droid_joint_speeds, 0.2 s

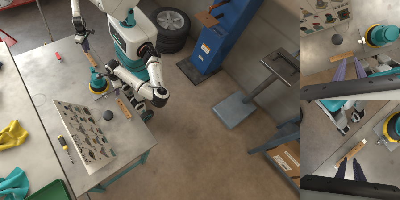R joints 120 65 -123 140 -85 77 121, 297 -246 103, -1 0 -100, 77 63 0, 24. L joints 116 63 -103 138 -74 89 64, 299 228 167, 0 0 -100, -15 -99 0, 31. Torso joints 397. Base. Camera 526 800 1203, -32 -34 -88, -82 56 8

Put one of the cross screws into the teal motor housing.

[-0.37, -0.06, -0.18, -0.03, -0.49, -0.26, 0.11, 0.81, 0.00, 0.00, 0.00, 0.00, 0.00, 0.00, 0.00, 0.76, 0.000, 0.000, 0.000, 0.00]
